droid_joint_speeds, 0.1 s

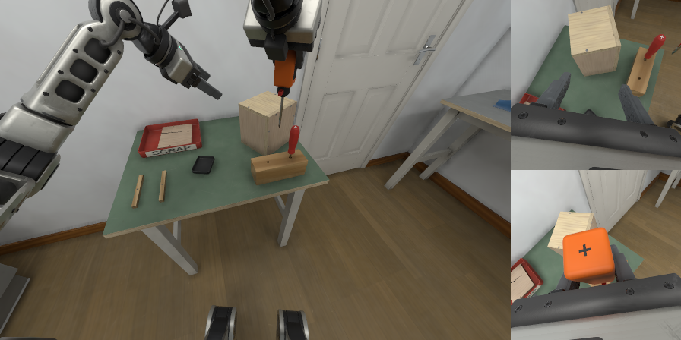R joints 132 9 -112 88 -97 82 95, 548 -46 379, 71 -25 -66, -34 -94 0, 42. L joints 72 36 -42 88 -106 78 -25, 599 148 308, 53 -50 -69, -82 -51 -27, 76. Torso joints 361. Base. Head 3 46. Camera 121 4 476, 70 3 -72, 5 -100 0

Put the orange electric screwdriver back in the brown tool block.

[0.00, 0.00, 0.00, 0.00, 0.00, 0.00, 0.00, 0.71, 0.00, 0.00, 0.00, 0.00, 0.00, 0.00, 0.00, 0.31, 0.000, -0.004, 0.000, 0.00, 0.00, 0.00]
